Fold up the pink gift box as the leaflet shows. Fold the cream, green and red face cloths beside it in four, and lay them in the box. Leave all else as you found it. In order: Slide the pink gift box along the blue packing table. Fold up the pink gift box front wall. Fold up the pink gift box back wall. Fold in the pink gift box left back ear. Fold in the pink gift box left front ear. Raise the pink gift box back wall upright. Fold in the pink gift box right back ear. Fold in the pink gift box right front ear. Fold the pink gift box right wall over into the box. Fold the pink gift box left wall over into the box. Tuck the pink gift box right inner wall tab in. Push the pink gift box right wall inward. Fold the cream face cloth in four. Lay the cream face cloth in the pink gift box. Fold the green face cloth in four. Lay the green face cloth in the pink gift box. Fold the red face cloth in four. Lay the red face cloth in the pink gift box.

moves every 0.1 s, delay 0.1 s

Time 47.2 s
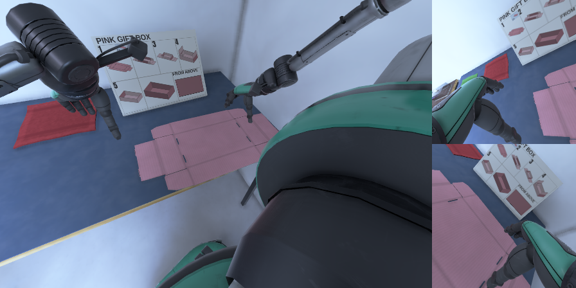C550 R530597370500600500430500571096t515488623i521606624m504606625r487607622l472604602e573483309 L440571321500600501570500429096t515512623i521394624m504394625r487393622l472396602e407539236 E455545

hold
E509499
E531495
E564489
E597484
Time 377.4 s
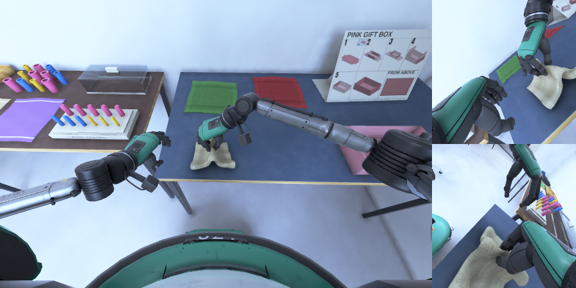C556 R494621327497600500400497494006t513529625i518550625m503551626r487548622l472588609e589566285 L457613317514594532475534409045t515483624i521423625m504423625r487423622l473421609e374551237 E500552

R501482500500501501500
R501482500500501501500
R501481501499501501500
R500480501499501501500
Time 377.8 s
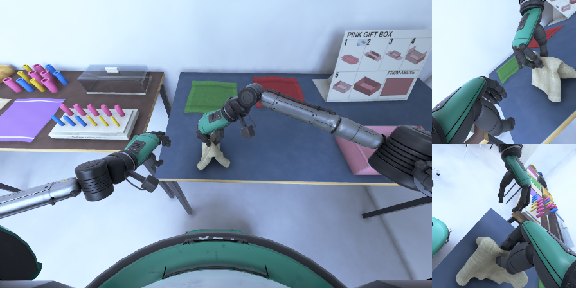C556 R494614327496600500400496496006t513529625i518550625m503551626r487548622l472588609e590564285 L457613317514594532475534409045t515483624i521423625m504423625r487423622l473421609e374551237 E500552

R503480502500501501500
R507479503500501502500e509490500
R509477503500501502500
R509477504500501502500
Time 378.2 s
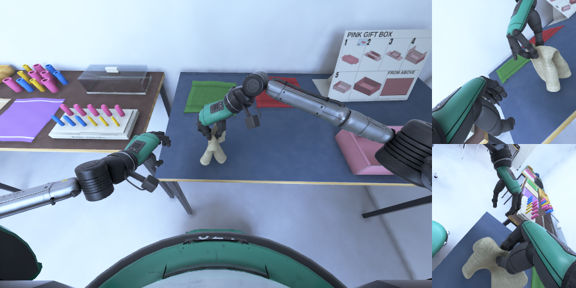C556 R496605328494600500400494497006t513529625i518550625m503551626r487548622l472588609e593560285 L458612317514594532475534409045t515483624i521423625m504423625r487423622l473421609e374551237 E500552

R509477504500501502500
R509477504500501502500 L500499500
R509476503500502502500
R509478503
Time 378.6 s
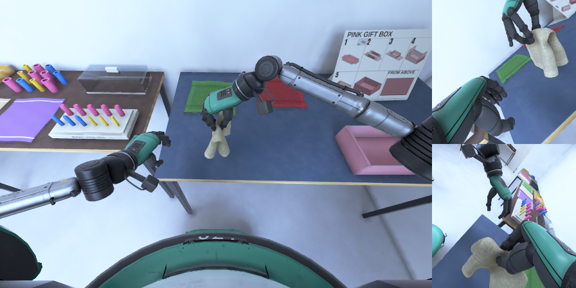C556 R499596330491600500400491499006t513529625i518550625m503551626r487548622l472588609e596558285 L458612317514594532475534409045t515483624i521423625m504423625r487423622l473421609e374550237 E500552

R506485502
hold
R500499500
R500499500
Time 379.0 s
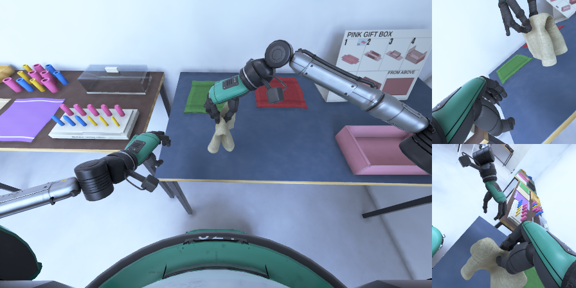C556 R502590330490600500400490500006t513530625i518550625m503551626r487548622l472588609e597555284 L458612317514594532475534409045t515483624i521423625m504423625r487423622l473421609e374550237 E500552

hold
hold
hold
hold
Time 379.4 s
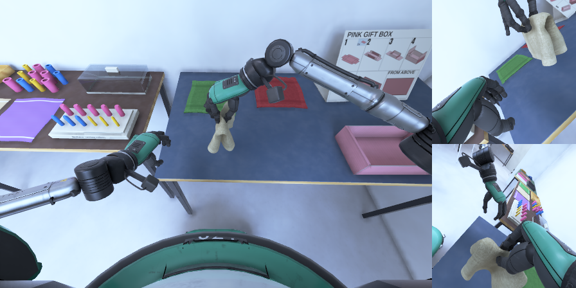C556 R502590330490600500400490500006t513530625i518550625m503551626r487548622l472588609e597555284 L458612317514594532475534409045t515483624i521423625m504423625r487423622l473421609e374550237 E500552

hold
hold
R500500500
hold
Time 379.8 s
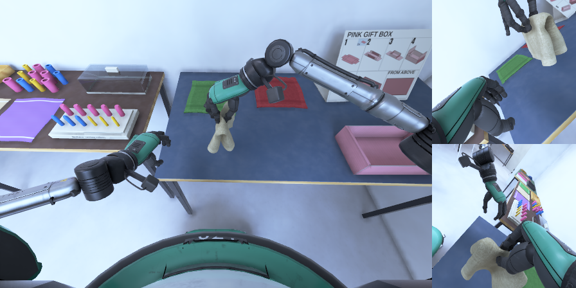C556 R502590330490600500400490500006t513530625i518550625m503551626r487548622l472588609e597555284 L458612317514594532475534409045t515483624i521423625m504423625r487423622l473421609e374550237 E500552

hold
hold
B500499500
B500494500
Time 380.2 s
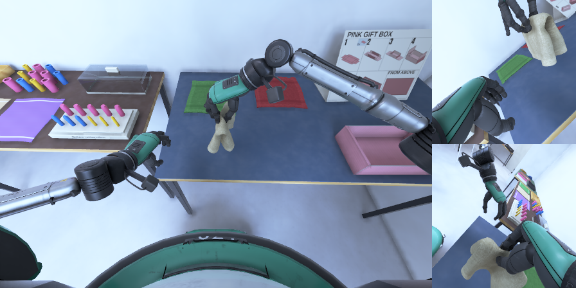C556 R502590331490600500400490500006t513530625i518550625m503551626r487548622l472588609e597555284 L458612317514594532475534409045t515483624i521423625m504423625r487423622l473421609e374550237 E500552

B500486500
R502500500500500501500 B500477500
B500469500
B500462500
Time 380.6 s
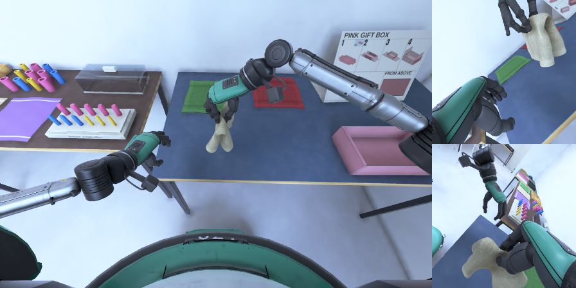C556 R502590331490600500400490500006t513530625i518550625m503551626r487548622l472588609e600556284 L458612317514594532475534409045t515483624i521423625m504423625r487423622l473421609e377550237 E500552

B500456500
B500451499
B500447499
B500443500
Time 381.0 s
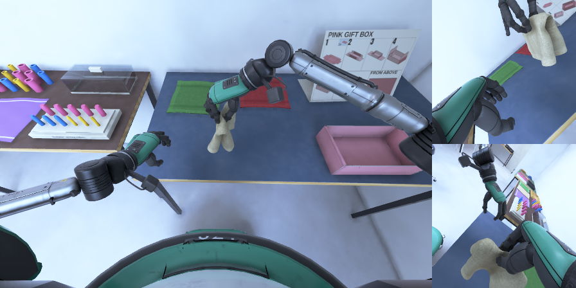C556 R502590331490599500401490500006t513530625i518550625m503551626r487548622l472588609e601556284 L458612317514594532475534409045t515483624i521423625m504423625r487423622l473421609e378550237 E500552

B500440500
B499438500
B499438499
B500439500
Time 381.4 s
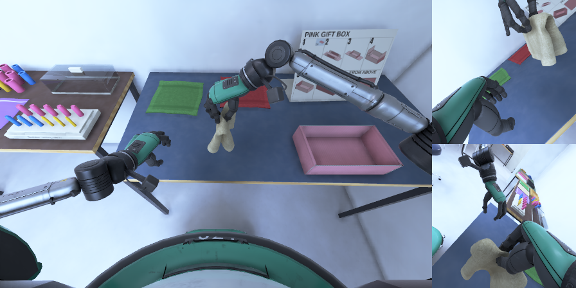C556 R502590331490599500401490500006t513530625i518550625m503551626r487548622l472588609e601556284 L458612317514594532475534409045t515483624i521423625m504423625r487423622l473421609e378550237 E500552

B500441500
B500444500
B500448499
R499499499 B500453499
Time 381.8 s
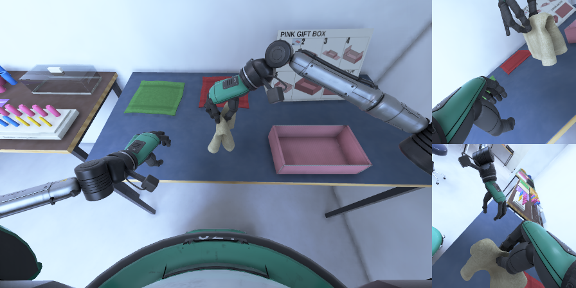C556 R502590331489599500401489500006t513530625i518550625m503551626r487548622l472588609e600556284 L457612317514594532475534409045t515483624i521423625m504423625r487423622l473421609e377550237 E500552

B500459500
B500466500
B500473500
B500481500
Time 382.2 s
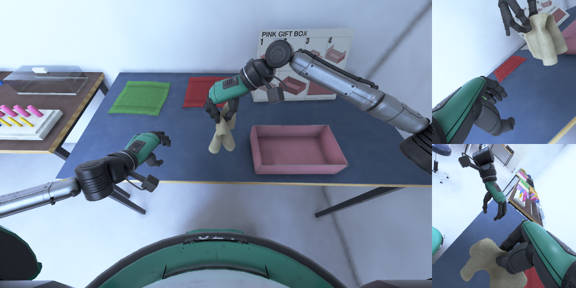C556 R502590330489599500401489500006t513530625i518550625m503551626r487548622l472588609e598556284 L457612317514594532475534409045t515483624i521423625m504423625r487423622l473421609e375550237 E500552

B500490500
hold
hold
hold
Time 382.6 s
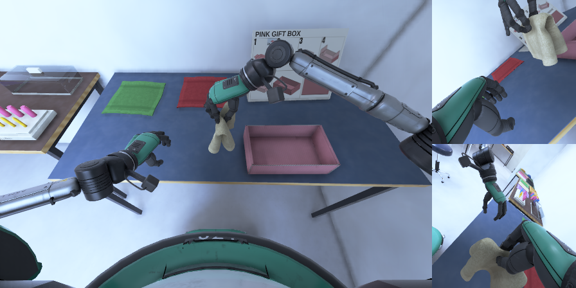C556 R502590330489599500401489500006t513530625i518550625m503551626r487548622l472588609e597556284 L457612317514594532475534409045t515483624i521423625m504423625r487423622l473421609e374550237 E500552

hold
hold
hold
hold
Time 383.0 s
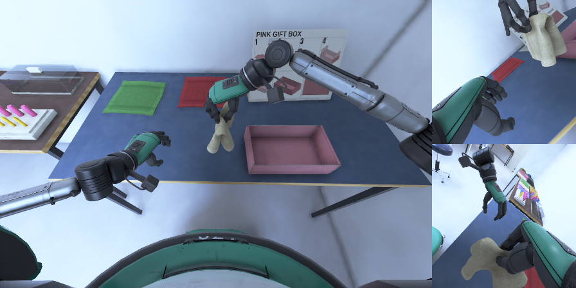C556 R502590330490599500401490500006t513530625i518550625m503551626r487548622l472588609e597556284 L457612317514594532475534409045t515483624i521423625m504423625r487423622l473421609e374550237 E500552

hold
hold
hold
hold
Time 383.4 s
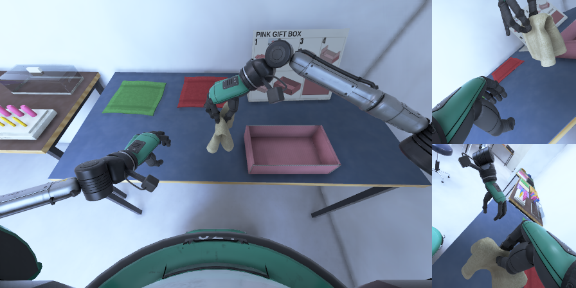C556 R502590330490599500401490500006t513530625i518550625m503551626r487548622l472588609e598556284 L458612317514594532475534409045t515483624i521423625m504423625r487423622l473421609e374550237 E500552

hold
hold
hold
hold
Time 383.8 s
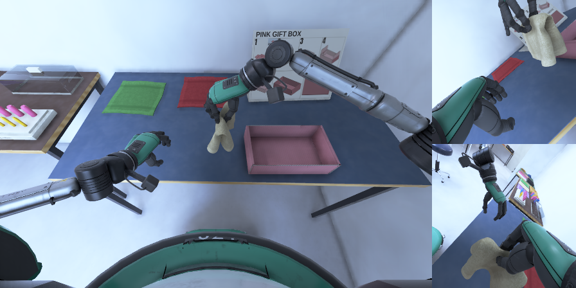C556 R502590330490599500401490500006t513530625i518550625m503551626r487548622l472588609e597556284 L458612317514594532475534409045t515483624i521423625m504423625r487423622l473421609e374550237 E500552

hold
hold
hold
R509507499500499505500
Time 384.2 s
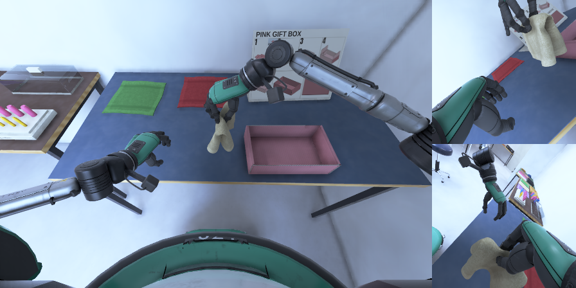C556 R502590330490599500401490500006t513530625i518550625m503551626r487548622l472588609e597556284 L458612317514594532475534409045t515483624i521423625m504423625r487423622l473421609e374550237 E500552

R518514498500497509500
R523518497500497511500
R523518497500497511500
R522518497499497511500
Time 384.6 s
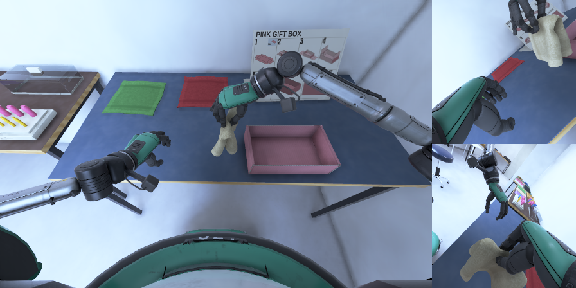C556 R508595330477597500403477497006t513530625i518550625m503552626r487548622l472588609e604560275 L458612317514594532475534409045t515483624i521423625m504423625r487423622l473421609e374550237 E500552

R521517498499497510500
R521513499499497509500
R521509499499498507500
R521506499499498506500
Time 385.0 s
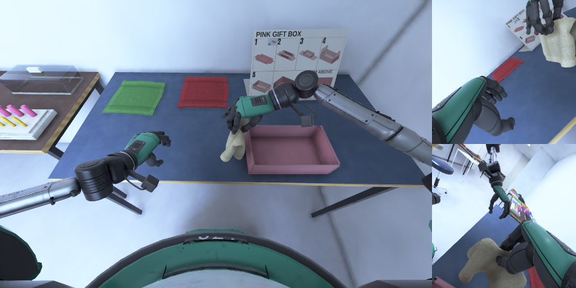C556 R517602329464593497407463493006t513530624i518551625m503552626r487548622l472588609e608564268 L458612317514594532475534409045t515483624i521423625m504423625r487423622l473421609e374550237 E500552

R521506499499498506500
R521505500500498506500
R520505500500499506500
R520506500499499504500e505498494
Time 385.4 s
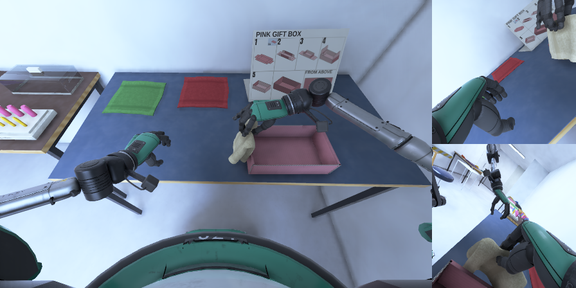C556 R526604328456589496411455491006t513530624i518551626m503552626r487548622l472588609e610565264 L458612317514594532475534409045t515483624i521423625m504423625r487423622l473421609e374550237 E500552

R520507500499500503500
R519506500
R518506500500500501500
R519506500500499501500
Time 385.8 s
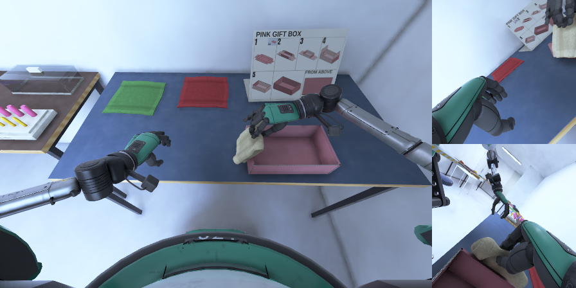C556 R534606329452588495413452491006t513530624i518551626m503552626r487548622l472588609e612564262 L458612317514594532475534409045t515483624i521423625m504423625r487423622l473421609e374550237 E500552

R518507499499499502500
R516507500
R513508500500500500500
R511509500
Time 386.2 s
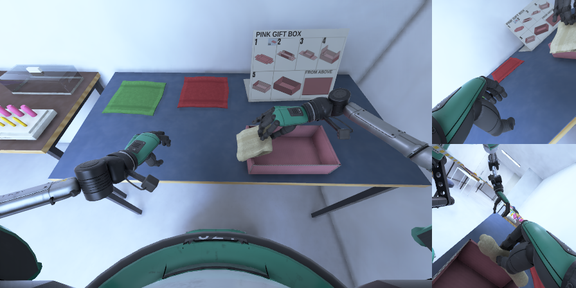C556 R541610329450587494414450490006t513530624i518551626m503552626r487548622l472588609e612565260 L458612317514594532475534409045t515483624i521423625m504423625r487423622l473421609e374550237 E500552

R511509500
R512509500
R511508500
R507505500
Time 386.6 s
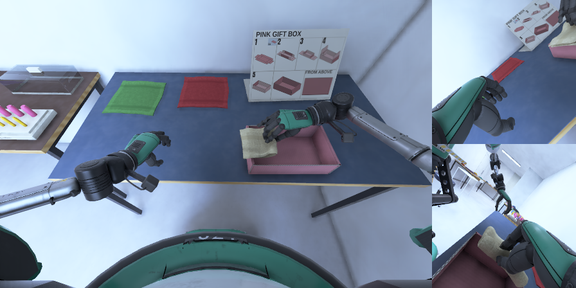C556 R546614329451587494414450490006t513530624i518551626m503552626r487548622l472588609e612566260 L458612317514594532475534409045t515483624i521423625m504423625r487423622l473421609e374550237 E500552

hold
hold
hold
hold
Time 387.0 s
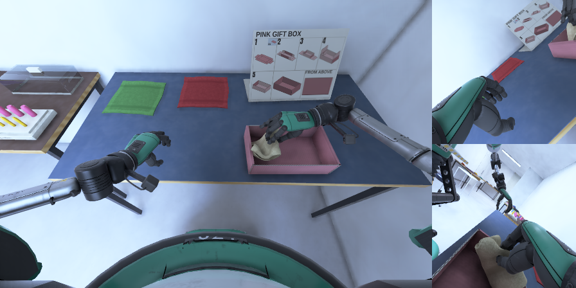C556 R547614329451587494414450490006t513530624i518551626m503552626r487548622l472588609e612566260 L458612317514594532475534409045t515483624i521423625m504423625r487423622l473421609e374550237 E500552

hold
hold
hold
hold
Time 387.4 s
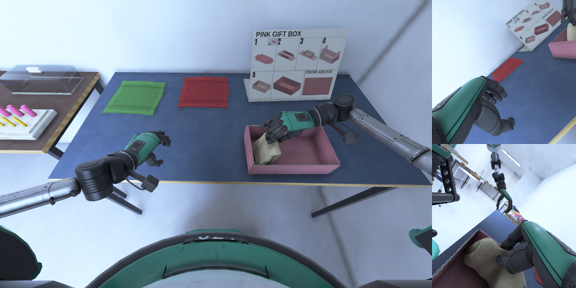C556 R547614329451587494414450490006t513530624i518551626m503552626r487548622l472588609e612566260 L458612317514594532475534409045t515483624i521423625m504423625r487423622l473421609e374550237 E500552

hold
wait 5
R505502500
R511504500
R513505500
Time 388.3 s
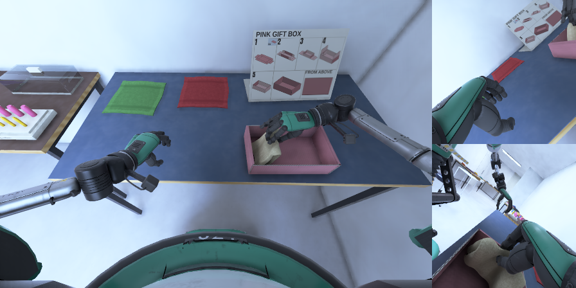C556 R549615329451587494414450490006t513530624i518551626m503552626r487548622l472588609e612566259 L458612317514594532475534409045t515483624i521423625m504423625r487423622l473421609e374550237 E500552

R513505500
R513505500
R514505501
R513506501500500499500e501497501
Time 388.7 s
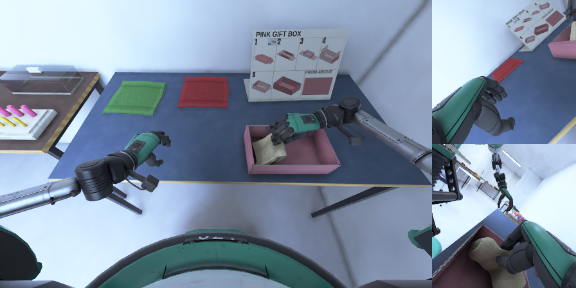C556 R554617329451587495414450490006t513530624i518551626m503552626r487548622l472588609e612566259 L458612317514594532475534409045t515483624i521423625m504423625r487423622l473421609e374550237 E500552

R511507500500500498500
R511507500500500498500
R511507500500500498500
R511507500501500497500
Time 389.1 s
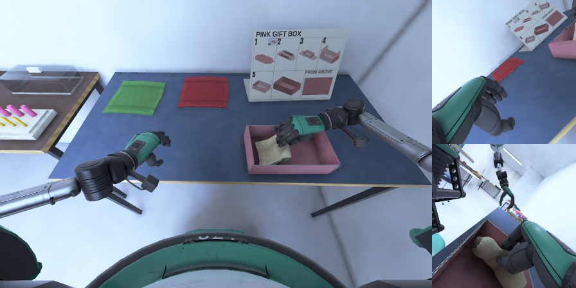C556 R560620329453588495413452491006t513530624i518551626m503552626r487548622l472588609e613565260 L458612317514594532475534409045t515483624i521423625m504423625r487423622l473421609e374550237 E500552

R512508500501500497500
R512508500500501496500
R511508501500501495500
R511508501501501494500
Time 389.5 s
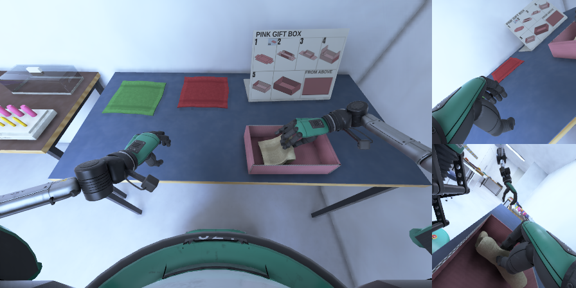C556 R565624329457590495410457491006t513530625i518551625m503552626r487548622l472588609e613565259 L458612317514594532475534409045t515483624i521423625m504423625r487423622l473421609e374550237 E500552

R511507500501501493500
R511507500501500493500
R510507501501501493500
R510506501500501492500
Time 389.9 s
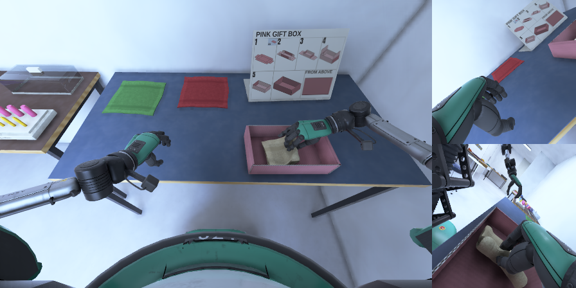C556 R569627329465594497407465491006t513530625i518550625m503551626r487548622l472588609e614564259 L458612317514594532475534409045t515483624i521423625m504423625r487423622l473421609e374550237 E500552

R511504500500501490500
R511502500501501489500
R511502500501501489500
R511503500501500489500
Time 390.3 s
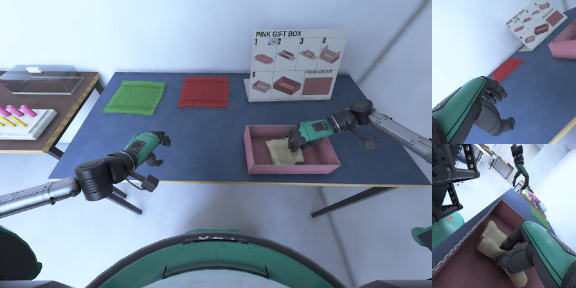C556 R575630330480598498402480492006t513530625i518550625m503551626r487548622l472588609e616561258 L458612317514594532475534409045t515483624i521423625m504423625r487423622l473421609e374550237 E500552

R511503500501501489500
R511502500501501489500
R511501500501501489500t504526491
R511500500501501489500
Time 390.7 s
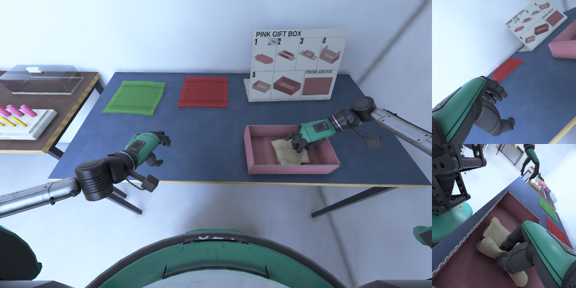C556 R580631330496600500400496493006t513529625i518549625m503551626r487548622l472588609e617558257 L458612317514594532475534409045t515483624i521423625m504423625r487423622l473421609e374550237 E500552

R511500500501501489500
R510501501501500489500
R510501501500500490500e502493501
R506500500500501494500
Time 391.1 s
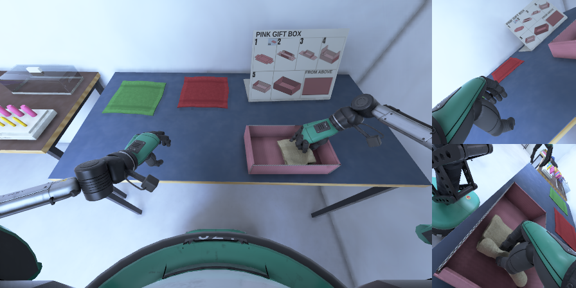C556 R585631330512599501401512494006t513529625i518549625m503550625r487548622l472588609e618556257 L458612317514594532475534409045t515483624i521423625m504423625r487423622l473421609e374550237 E500552

hold
R500500499500500499500
hold
R500500500
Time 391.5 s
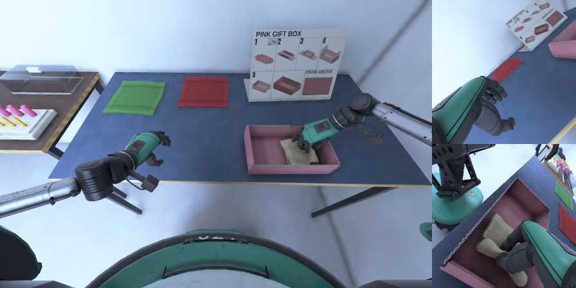C556 R587631330516599501401516495006t513529625i518549625m503550625r487548622l472588609e619555257 L458612317514594532475534409045t515483624i521423625m504423625r487423622l473421609e374550237 E500552

hold
Rt503517495i502497499m501502500r499507501l500502499
R500499500t502499499i503515502m500515501r498518502l500496500
R500498500t501487499i502527501m500526500r499530501l501490501
R500497500t501484500i501525500m500522500r500526500l501494500
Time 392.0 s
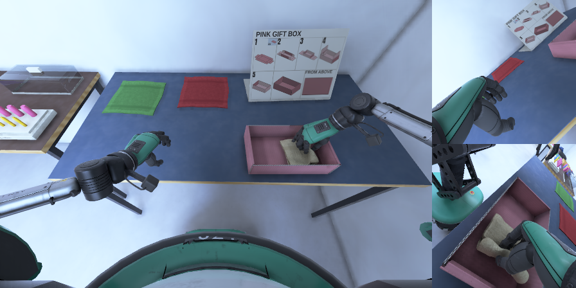C556 R587631330516599501401516495022t515526624i521562627m504565626r486565623l472583610e619555257 L458612317514594532475534409045t515483624i521423625m504423625r487423622l473421609e374550237 E500552

R500497500t500486500i500517498m500514499r501513498l500501499
R500496500t500495500i500508499m500506500r501505498l500501499
R500494500i500503499m500503500
R501492500
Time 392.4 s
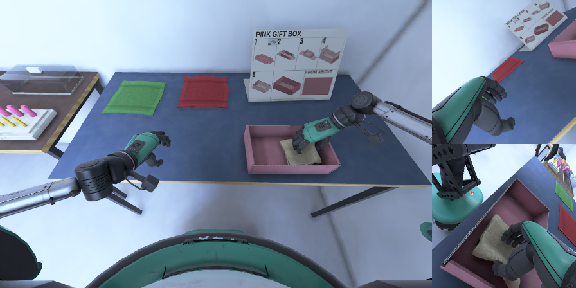C556 R587629330516599501401516495050t515514624i521579625m504579626r487580621l472582609e619555257 L458612317514594532475534409045t515483624i521423625m504423625r487423622l473421609e374550237 E500552

R503488500
R503484500
R502482500500501502500
R501483500500502503500
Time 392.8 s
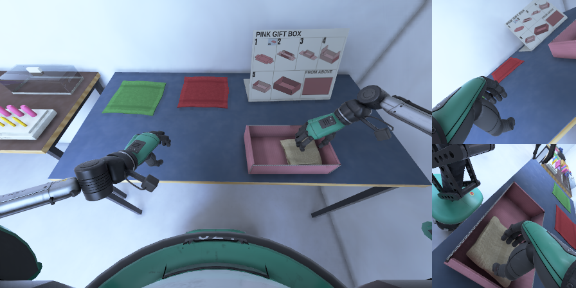C556 R588623330515599501401515495050t515514624i521580625m504580626r487580621l472582609e620552256 L458612317514594532475534409045t515483624i521423625m504423625r487423622l473421609e374550237 E500552

R502484500500502504500
R502484500500502504500
R501483500500502504500
R500483500500503504500
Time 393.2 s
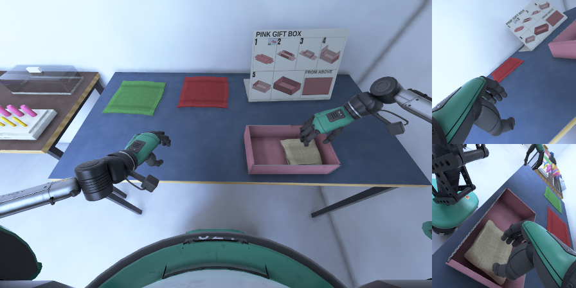C556 R588616330510600501400510498050t515514624i521580625m504580626r487580621l472582609e622550254 L458612317514594532475534409045t515483624i521423625m504423625r487423622l473421609e374550237 E500552

R494486501500507504500
R487488503500511504500
R484489504501513505500
R484489505501513505500
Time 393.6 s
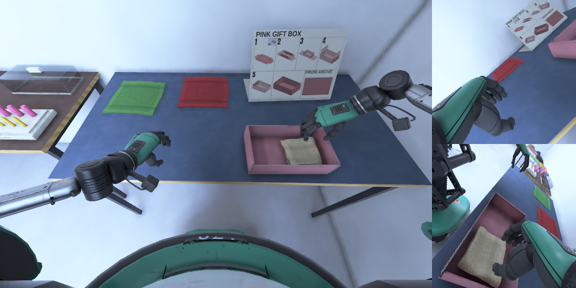C556 R583611331503600500401503512050t515514624i521580625m504580626r487580621l472582609e623548251 L458612317514594532475534409045t515483624i521423625m504423625r487423622l473421609e374550237 E500552

R484489505501513504500
R483489505501513504500
R483489504501513504500
R484489504501513504500
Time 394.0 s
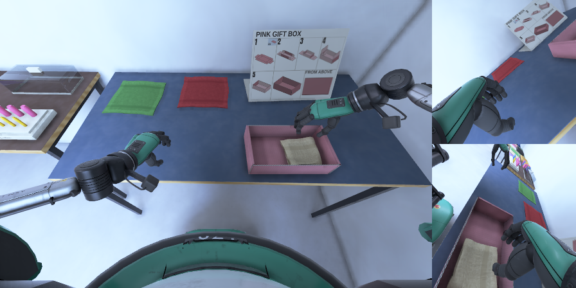C556 R577607333498600501404498529050t515514624i521580625m504580626r487580621l472582609e624547250 L458612317514594532475534409045t515483624i521423625m504423625r487423622l473421609e374550237 E500552

R484489504502513505500
R484489504502512505500
R490493502501508503500
hold
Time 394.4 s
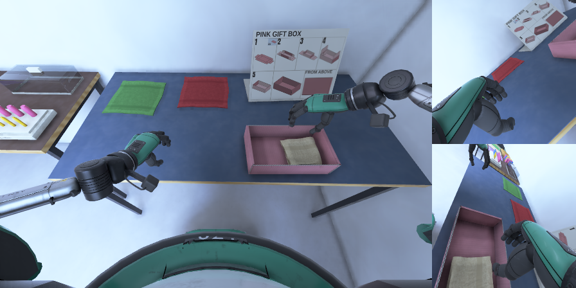C556 R570602335493600504411491545050t515514624i521580625m504580626r487580621l472582609e625544247 L458612317514594532475534409045t515483624i521423625m504423625r487423622l473421609e374550237 E500552

hold
hold
hold
R490502508500506500500t500498500i500502500m500502500r500503500l500503500 L503500513498499500500t500503500i500497500m500497500r500496500l500496500
R480505517499512500500t500495500i500505500m500505500r500505500l501503500 L506500526497499501500t500508500i500492500m500492500r500492500l501495500
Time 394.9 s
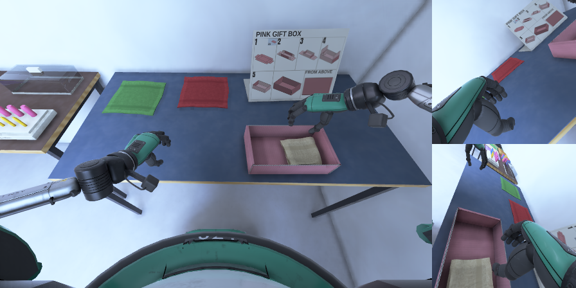C556 R569603336492600504414491549051t515514624i521580625m504580626r487581621l472582609e625545248 L458612319514594531476533409046t515484624i521423625m504423625r487423622l473420609e375552238 E500552

R474507521499514501500l501503500 L507500532496499501500
R474506521500515501500l500503500e492510517 L507501532496499501500l500497500
R475506520501515501500 L508500531496499501500l499497500
R475505520501515501500 L508500530496499501500l499497500
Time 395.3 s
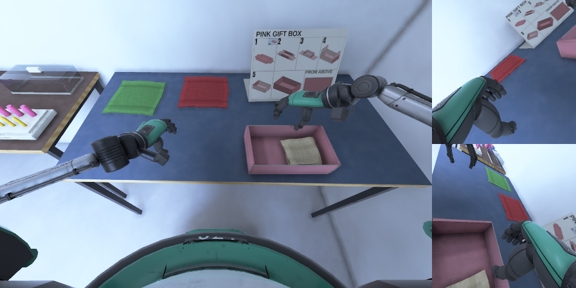C556 R558605345492600505426491567060t515509624i521584625m504584626r487585621l473587609e621550255 L461613332512596525476527407060t515491624i521416625m504416625r487416622l473415609e381563246 E500552

R475506519500514501500 L507500530496499501500
R475506520500514501500 L507500531497499501500
R475507520500515501500 L507500531497499501500
R475506520500515501500 L508500531496499500500e517507526
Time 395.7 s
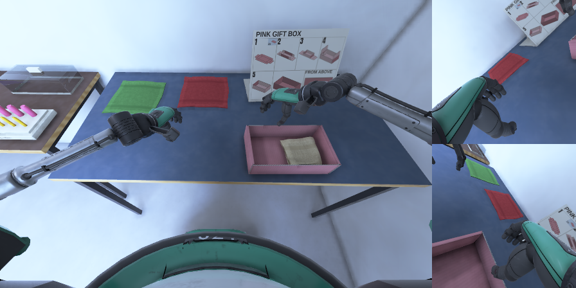C556 R547608353492599506442490581060t515509624i521584625m504584626r487585621l472587609e615556263 L464613345510598520477522405060t515491624i521415625m504416625r487416622l472413609e388569256 E500552

R476506520500515501500 L507500531496499500500e518504526
R476506520500515500500 L507500531497499501500
R475506519500515500500 L507500531497499501500
R475507519500515501500 L507500530496499501500
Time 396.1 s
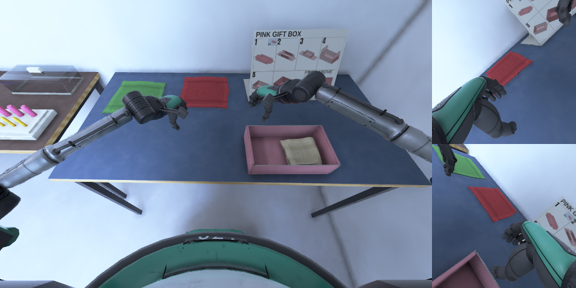C556 R536611362493599507461491592060t515509624i521584625m504584626r487585621l472587609e605563272 L467614358509599514478515404060t515491624i521415625m504416625r487416622l472413609e397571268 E500552

R475507520501515501500 L507500531496499501500
R477506518501513501500 L507500529497499501500
R485503511500508500500 L504500518
L501499505500499500500
